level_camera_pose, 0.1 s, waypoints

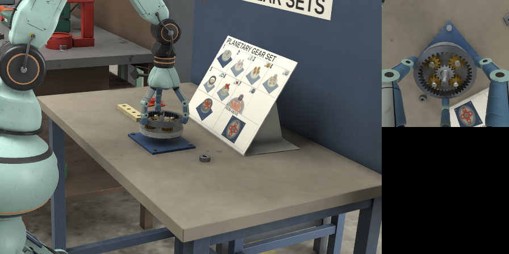R -57 538 1704, 0 100 -1, 72 1 69, 118, tips 0 -67 147, 57 34 147, -58 34 147. Base. Camera 619, 2 32 95, 100 -5 0
R486635676500600499572501569118t500500500i500500500m500500500 B500500500

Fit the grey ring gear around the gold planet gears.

R485635675500600500572500569104t500515501i477488500m524488501
